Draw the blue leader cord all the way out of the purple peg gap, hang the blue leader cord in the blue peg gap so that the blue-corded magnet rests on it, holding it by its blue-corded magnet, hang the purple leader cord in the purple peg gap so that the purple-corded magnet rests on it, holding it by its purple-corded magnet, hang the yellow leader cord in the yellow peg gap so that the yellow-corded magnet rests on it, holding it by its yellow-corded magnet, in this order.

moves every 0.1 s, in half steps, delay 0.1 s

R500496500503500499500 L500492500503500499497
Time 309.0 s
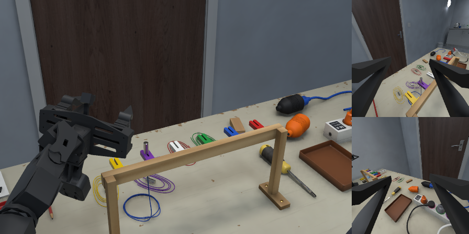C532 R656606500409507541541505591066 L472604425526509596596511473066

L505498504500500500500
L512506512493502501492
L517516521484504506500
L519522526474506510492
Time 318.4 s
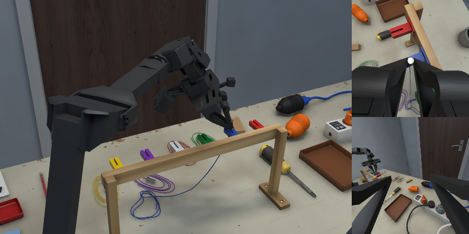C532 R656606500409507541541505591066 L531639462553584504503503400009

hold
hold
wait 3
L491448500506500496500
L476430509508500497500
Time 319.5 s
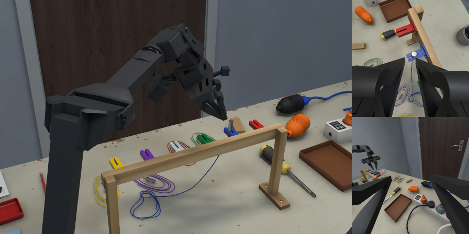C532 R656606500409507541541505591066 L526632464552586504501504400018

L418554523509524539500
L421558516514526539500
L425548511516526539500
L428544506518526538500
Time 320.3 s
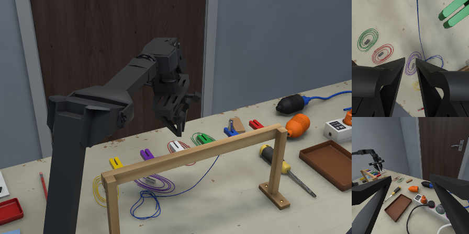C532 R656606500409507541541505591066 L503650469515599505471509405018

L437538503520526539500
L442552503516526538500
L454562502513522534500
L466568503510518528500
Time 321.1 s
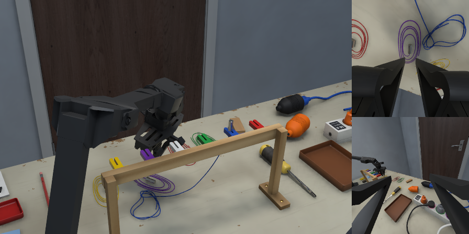C532 R656606500409507541541505591066 L488671470483597514449504414018

hold
L502500501
L502500501502500501500
L496512505
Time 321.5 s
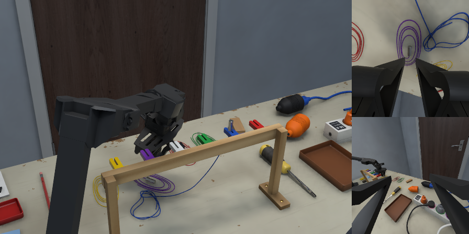C532 R656606500409507541541505591066 L488674470482597514449503414018

L492526508502498501500
L491540511
L489548510502496501500
L489546510
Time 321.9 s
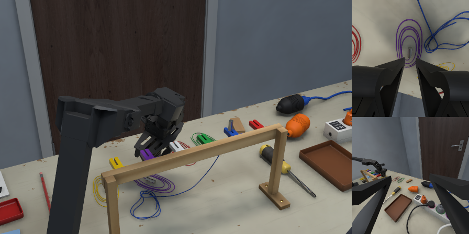C532 R656606500409507541541505591066 L488677470482597514449503414018

L490540509
L491530507
L493520506
L494514504
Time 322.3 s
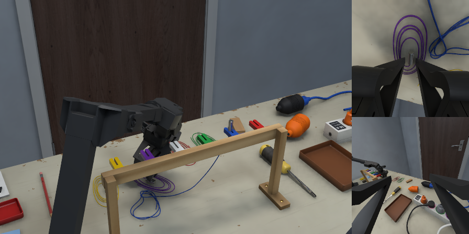C532 R656606500409507541541505591066 L487684471481597514450503413018

L494510504
hold
hold
L494500504502500501490
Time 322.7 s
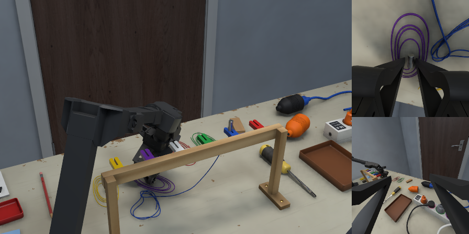C532 R656606500409507541541505591066 L486686471481597514450503413018

hold
hold
L496500505502500501497
hold
L496500505502500501497
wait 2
L500478509505500498500
L506456516511500496500
L509432515
L511408514511502494500
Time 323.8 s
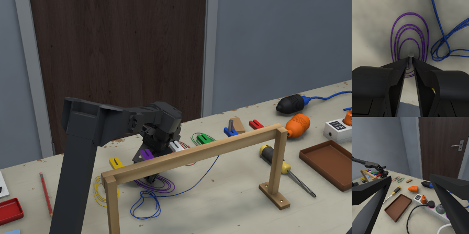C532 R656606500409507541541505591066 L486686471481597514450503414009

L511378516508502486500
L507358514504502476500
L502358512497500466500
L497368507493498460500
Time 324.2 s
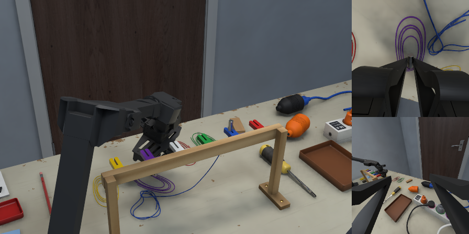C532 R656606500409507541541505591066 L487678471485598513449503414009

L497378503491498457500
L499384497489500454500
L500388491489500454500
L499390487489500454500
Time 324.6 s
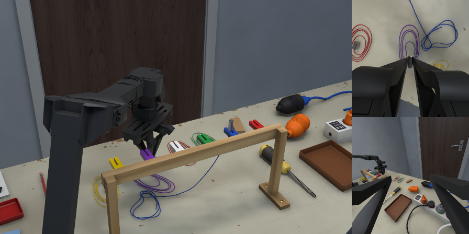C532 R656606500409507541541505591066 L487666471504600502450504414009

L498400484487500455500
L496410485485500454500
L495418482483500453500
L493426482481500454500
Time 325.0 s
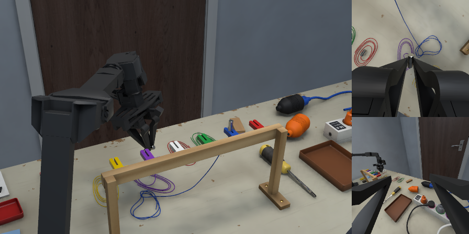C532 R656606500409507541541505591066 L487657467527596490451505413009

L494430480479500454500
L494430478478500455500
L493432475479500454500
L494430473479500454500
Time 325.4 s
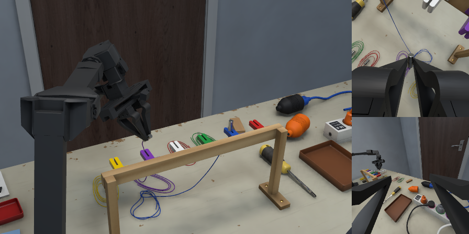C532 R656606500409507541541505591066 L486648464548585479452505412009

L491432470476498455500
L490434467476498455500
L491426466478498455500
L491418461481500454500
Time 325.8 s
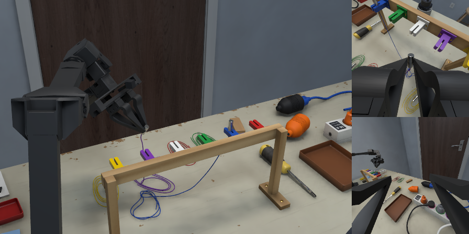C532 R656606500409507541541505591066 L485639459566568469454504412009

L491416455484500456500
L491420450488502458500
L496448450492500464500
L501480452498498471500
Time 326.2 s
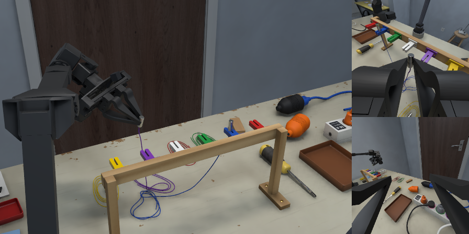C532 R656606500409507541541505591066 L484632454580546461455503411009

L506514466497498481500
L508534477496500489500
L507526488
hold
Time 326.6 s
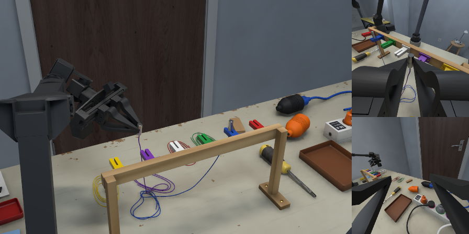C532 R656606500409507541541505591066 L484634448585534459455504411009

hold
hold
hold
hold
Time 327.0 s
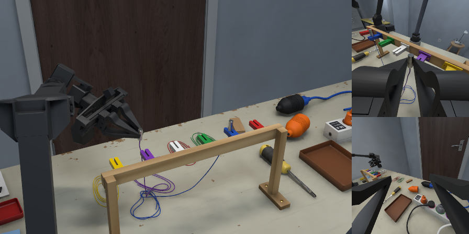C532 R656606500409507541541505591066 L484636448585533459455504411009

hold
hold
hold
hold
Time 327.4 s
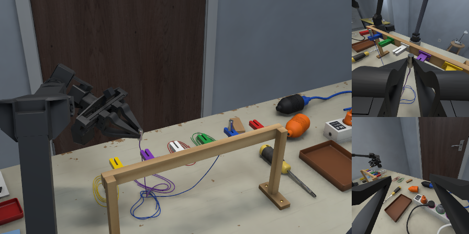C532 R656606500409507541541505591066 L484636448585533459455504411009

hold
L507488490506500501500
L509480480511500500500
L512478472
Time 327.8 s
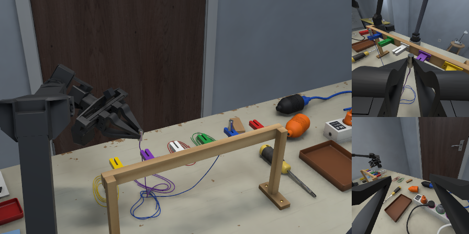C532 R656606500409507541541505591066 L484637447585533459455504411009

L514472467
L515472465
L517474466510500502500
L518476469
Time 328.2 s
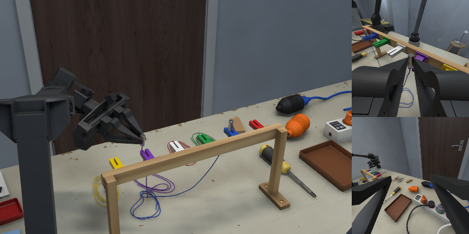C532 R656606500409507541541505591066 L486637444585533459456505411009

L518480473508500501500
L515494480504500500500
L511506490500500500500
L507508494
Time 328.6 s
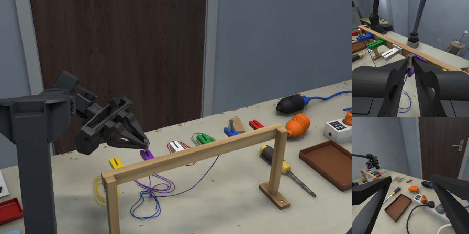C532 R656606500409507541541505591066 L488638441585534459456504410009

L503506497
hold
hold
hold
hold
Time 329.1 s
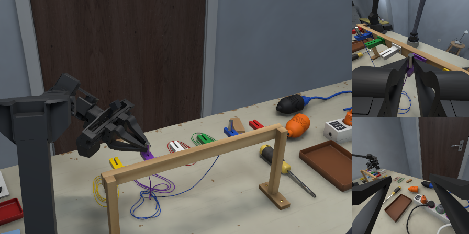C532 R656606500409507541541505591066 L488639440585534459456504411009

hold
L503500499502500501509
hold
hold
hold
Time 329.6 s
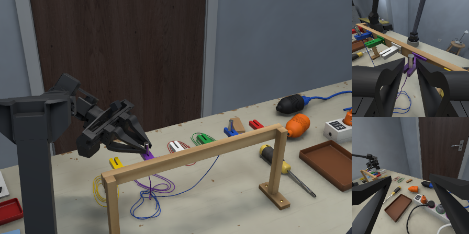C532 R656606500409507541541505591066 L488639440585534459456504410018

L503496499501500498500
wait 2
L488480508
L471466516504500500500
L453462528511502505500
L441472535523506512500
L448486534533510519500
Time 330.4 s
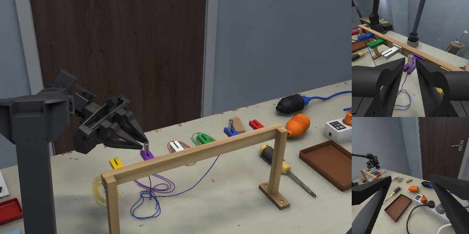C532 R656606500409507541541505591066 L485637442585535460455505411018

L461498529540512524500
L473504523544512528500
L476508520546512531500
L480510515546514531500
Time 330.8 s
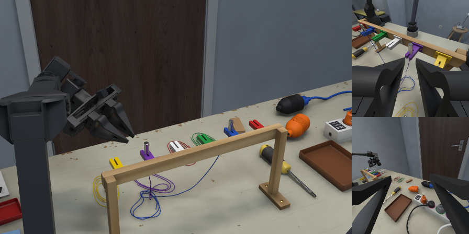C532 R656606500409507541541505591066 L478638446578550462450513415018

L480510511545514533500
L482508512547514533500
L481510514547514533500
L481512514547514532500
